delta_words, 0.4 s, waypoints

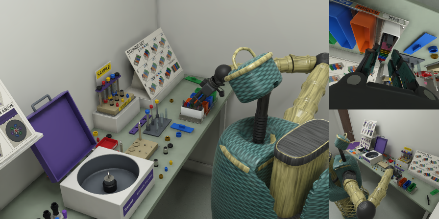R 145 1012 1762, -54 80 26, -44 0 -90, 33. Base. Camera 1922, -1 52 86, 100 2 0

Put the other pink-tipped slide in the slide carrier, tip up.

R left 2 up 8 near 2 tipaway 0 B500500500
